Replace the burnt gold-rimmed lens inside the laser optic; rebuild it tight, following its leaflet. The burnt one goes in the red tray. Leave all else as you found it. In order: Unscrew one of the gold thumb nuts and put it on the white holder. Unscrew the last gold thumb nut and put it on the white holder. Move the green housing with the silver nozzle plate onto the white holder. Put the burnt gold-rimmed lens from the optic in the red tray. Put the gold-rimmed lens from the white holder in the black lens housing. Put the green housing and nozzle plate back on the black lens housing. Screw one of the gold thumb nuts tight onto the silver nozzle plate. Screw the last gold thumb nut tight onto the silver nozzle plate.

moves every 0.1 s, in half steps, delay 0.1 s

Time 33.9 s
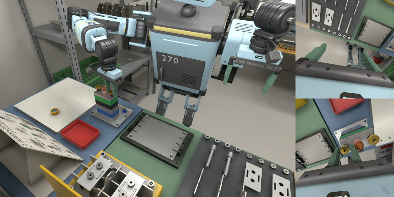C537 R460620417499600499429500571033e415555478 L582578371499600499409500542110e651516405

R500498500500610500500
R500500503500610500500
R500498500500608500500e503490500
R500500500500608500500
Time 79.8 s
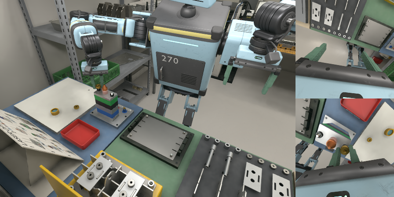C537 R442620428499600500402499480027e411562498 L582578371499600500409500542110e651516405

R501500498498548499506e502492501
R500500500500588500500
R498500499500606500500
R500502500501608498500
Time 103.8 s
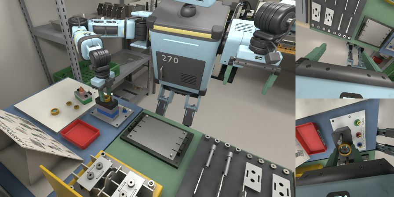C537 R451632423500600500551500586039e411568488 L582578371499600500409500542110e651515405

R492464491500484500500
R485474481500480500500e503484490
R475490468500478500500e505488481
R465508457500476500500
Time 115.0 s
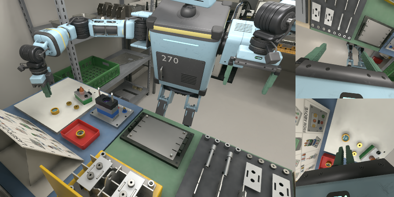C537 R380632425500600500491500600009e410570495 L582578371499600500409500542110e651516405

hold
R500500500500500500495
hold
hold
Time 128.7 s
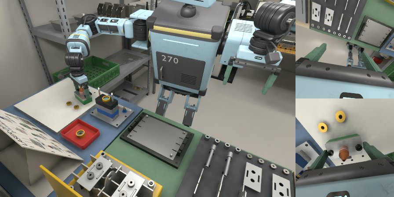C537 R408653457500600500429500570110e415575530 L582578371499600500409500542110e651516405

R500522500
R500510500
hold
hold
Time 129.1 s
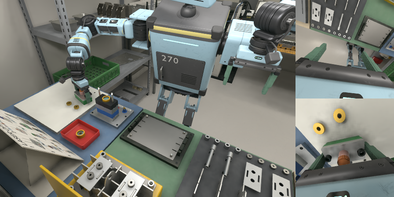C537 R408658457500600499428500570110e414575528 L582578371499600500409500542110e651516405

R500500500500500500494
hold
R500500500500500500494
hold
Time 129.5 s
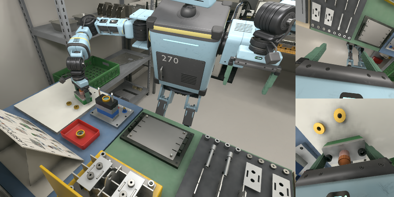C537 R408658457500600499428500570104e414575528 L582578371499600500409500542110e651516405

R500500500500500500494
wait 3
R500494500
R500486500
R498468499
R501452498500498500500
R501434498500496500500
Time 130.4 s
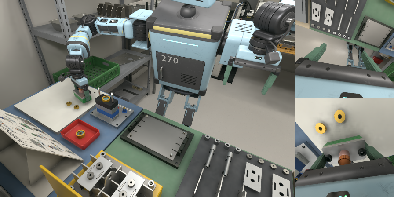C537 R408654457500600500428500570104e414575529 L582578371499600500409500542110e651516405

R500422500500494500500
R501412498500494500500
R505402494500494500500
R515398484500492500500
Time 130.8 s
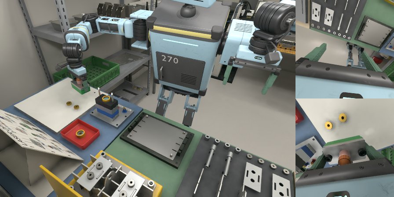C537 R408637456500600499426500567104e416573532 L582578371499600500409500542110e651516405

R529404472500490500500
R544420453502490501500
R557436440502492501500
R570454430500492500500e480484418
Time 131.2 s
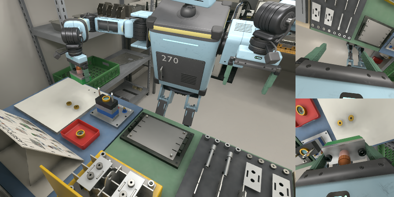C537 R416619449499600500421499562104e414571527 L582578371500600500409500542110e651516405

R573468425500490500500e484480414
R575474424500492500500e487482409
R575476427500492500500e495482402
R568478432500492500500e499484413
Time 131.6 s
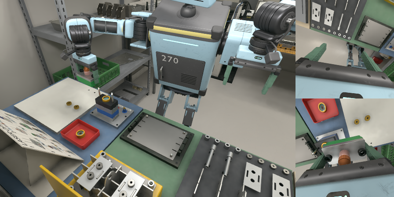C537 R432613433499600500418499557104e410568508 L582579371500600500409500542110e651516405

R561478438498494499500e506482421
R551486451498496499500e508488435
R541488461500496500500e508488448
R528500474500496500500
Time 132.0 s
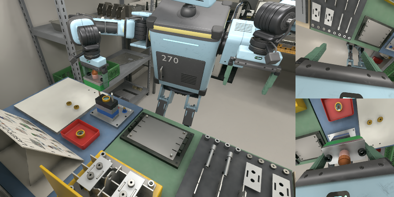C537 R444609420499600500415500553104e411564490 L582579371500600500409500542110e651515405

R516510482
R506514492500498500500
R501510498500498500500
R502504501
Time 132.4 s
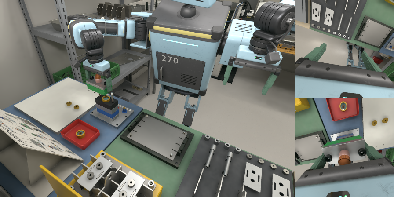C537 R447612417499600500414499551104e412564484 L582578371499600500409500542110e651516405

hold
hold
R500496500
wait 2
R504496505
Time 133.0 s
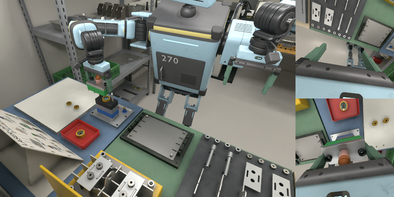C537 R447613417499600500414499551104e412565484 L582578371499600500409500542110e651516405

R507496511
R511496519
R514496524
R514498524
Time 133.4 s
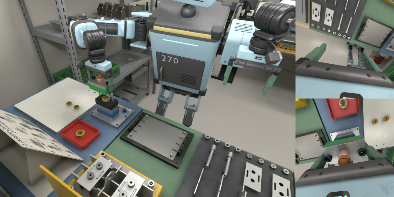C537 R449613420499600500414499551104e412565486 L582578371499600500409500542110e651516405

R512502520
R507504511
R503506502
R502508501
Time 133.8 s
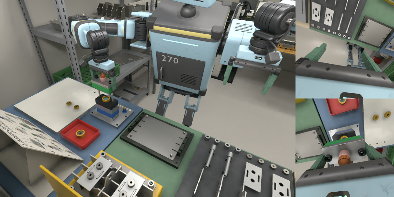C537 R451614423499600500414500551104e411566488 L582578371499600500409500542110e651516405

R500510500
R500508500
R500508500
R502506501
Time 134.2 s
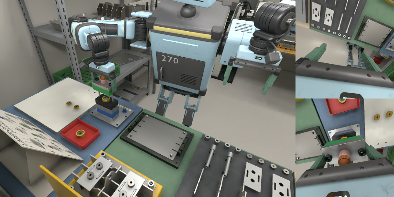C537 R451617423499600500414499551104e411567488 L582578371499600500409500542110e651516405

R502504501
R500500500
hold
R500496500
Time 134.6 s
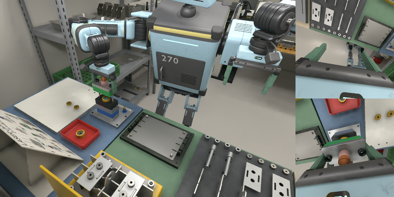C537 R451619423499600500414499551104e411568488 L582578371499600500409500542110e651516405

hold
R500498500
R500504500
R502514501
R502526501
R500534500
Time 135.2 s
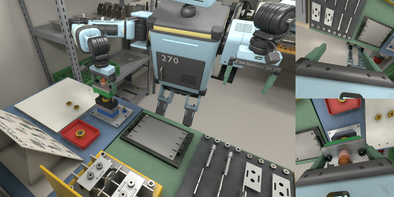C537 R451621423499600500414499551104e411569488 L582578371499600500409500542110e651516405

R500530500
R502522501
R502518501
R500516500e500500500
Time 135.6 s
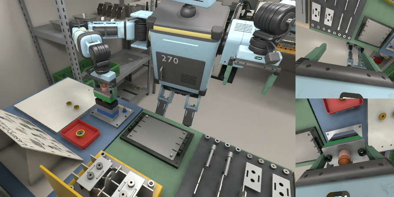C537 R451628423499600500414499551104e411572488 L582578371499600500409500542110e651516405

R500512500e500498500
R500508500e500502500
R500504500e500502500
hold
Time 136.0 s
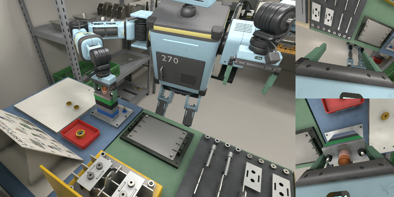C537 R451632423499600500414500551104e411572488 L582578371499600500409500542110e651516405

hold
hold
R500504500502500501510
hold
hold
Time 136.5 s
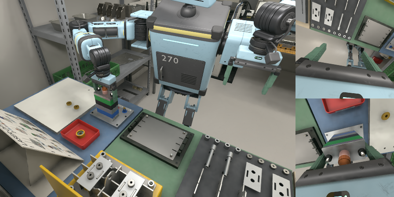C537 R451632423500600499414500551106e411572488 L582578371499600500409500542110e651516405

hold
R500496500
R502488501
R502472501
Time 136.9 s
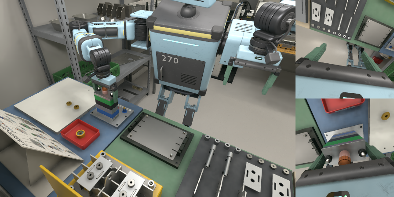C537 R451632423499600500414499551110e411572488 L582578371499600500409500542110e651516405

R500456500
R497442500499504502500
R493432502500510500500
R479434504500516500500
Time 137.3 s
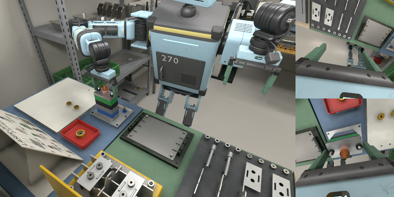C537 R451623423499600499415499552110e411569488 L582578371499600500409500542110e651516405

R459442511500522500500
R435460518500522500460e497484543
R412478522500522500460
R401492527500524500460
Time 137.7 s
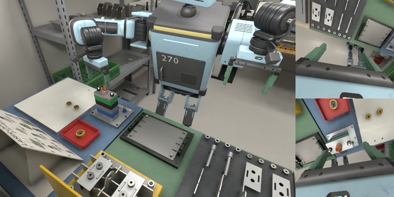C537 R444611425499600499422499562110e411565495 L582578371499600500409500542110e651516405

R398500527500524500500
R398508527500524500500
R401520527499524502500
R414542522499526502460
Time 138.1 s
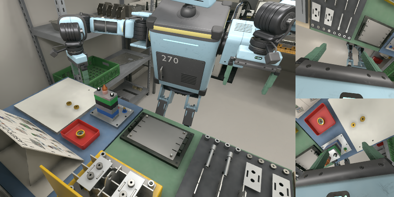C537 R420610431500600500436500577097e410567507 L582578371499600500409500542110e651516405

R436566516500528500460
R460586509500526500470
R479598504500526503500
R494596501499522502500e500512497
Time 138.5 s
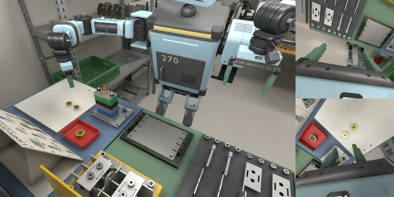C537 R405624435500600500453500588040e411571512 L582578371499600500409500542110e651516405

R500584500500518500500
R500566500499514502500
R503558500500508500500
R503542500
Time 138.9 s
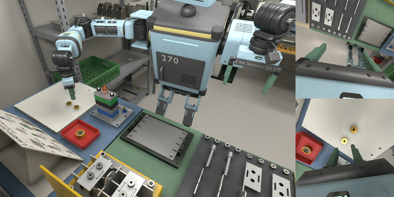C537 R404643436499600500466500594039e410574511 L582578371499600500409500542110e651516405

R500526500
R500514500
R500508500
hold
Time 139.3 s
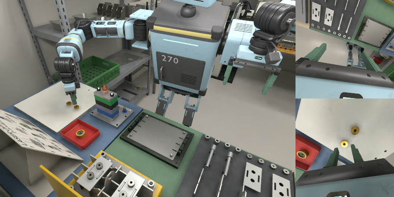C537 R405649436499600500467500594039e410576510 L582578371499600500409500542110e651516405

hold
hold
R500504500
R500512500
R501526498
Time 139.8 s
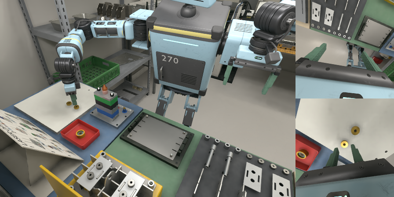C537 R405650435499600500467500594039e410576510 L582578371499600500409500542110e651516405

R501536498
R501538498
R500534500
R500524500
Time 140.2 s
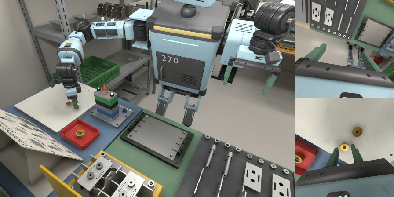C537 R405657435499600500467500594039e410578508 L582578371499600500409500542110e651516405

R500516500
hold
hold
R500500500499502502497
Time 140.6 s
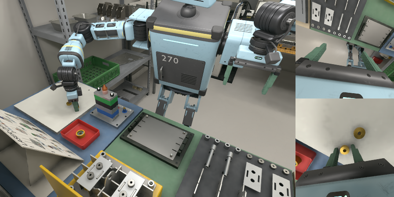C537 R405661435499600500467500594039e410579507 L582578371499600500409500542110e651516405

hold
R500500500500500500497
hold
R500500500500500500497
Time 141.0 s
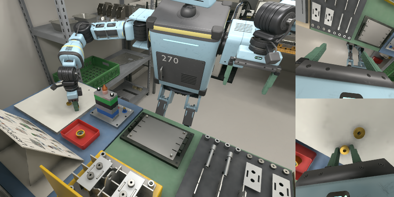C537 R405661435499600499467500595032e410579507 L582578371499600500409500542110e651516405

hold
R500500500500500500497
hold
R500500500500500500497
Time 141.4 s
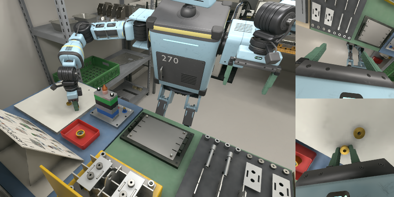C537 R405661435499600499467500595027e410579507 L582578371499600500409500542110e651516405

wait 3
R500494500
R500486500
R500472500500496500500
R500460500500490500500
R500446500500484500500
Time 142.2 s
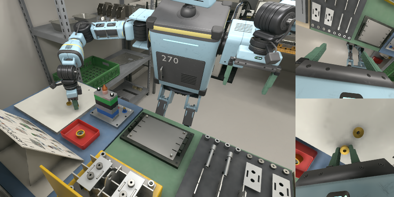C537 R405658435499600499466500594027e410578508 L582578371499600500409500542110e651516405

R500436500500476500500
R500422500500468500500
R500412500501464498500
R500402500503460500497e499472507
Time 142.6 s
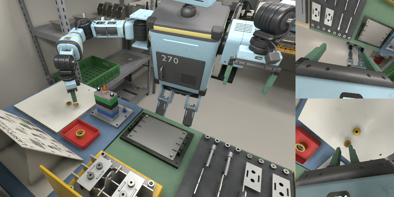C537 R405644435499600499450500587025e411575511 L582578371499600500409500542110e651516405

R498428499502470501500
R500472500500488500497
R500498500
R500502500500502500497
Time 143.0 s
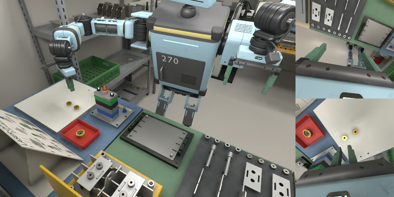C537 R405629435499600499433500575019e411571512 L582578371499600500409500542110e651516405

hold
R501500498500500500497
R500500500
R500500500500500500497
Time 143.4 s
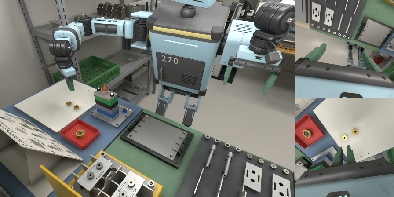C537 R405629435499600499434500575013e411571512 L582578371499600500409500542110e651516405

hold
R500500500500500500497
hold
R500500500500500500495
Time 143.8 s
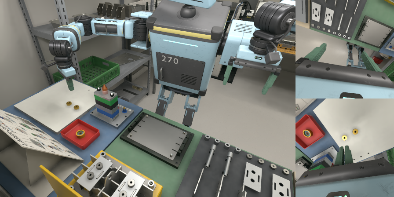C537 R405629435499600499434500575004e411571512 L582578371499600500409500542110e651516405

R500502500
R500506500
R500522500
R501542498500500500539
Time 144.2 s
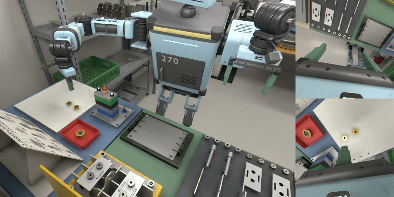C537 R405630435499600499434500575000e411571512 L582578371499600500409500542110e651516405

R501558498
R498564499
R500558500
R500548500
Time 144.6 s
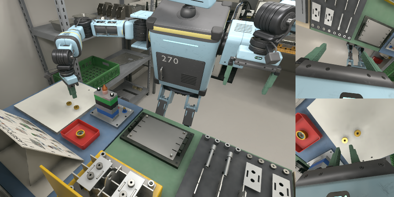C537 R405641435499600499434500575035e410574511 L582578371499600500409500542110e651516405

R500534500
R500520500
R500510500
R500504500
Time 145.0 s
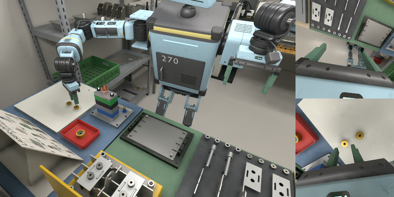C537 R405649435499600499434500575039e410576510 L582578371499600500409500542110e651516405

hold
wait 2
R500506500
R500514500
R500526500501500498500
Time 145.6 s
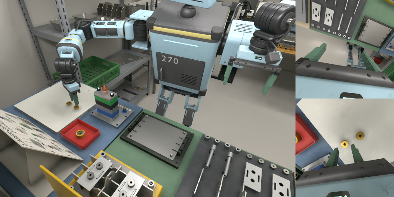C537 R405650435499600499434500575039e410576510 L582578371499600500409500542110e651516405

R500534500
R500538500
R500534500
R500524500
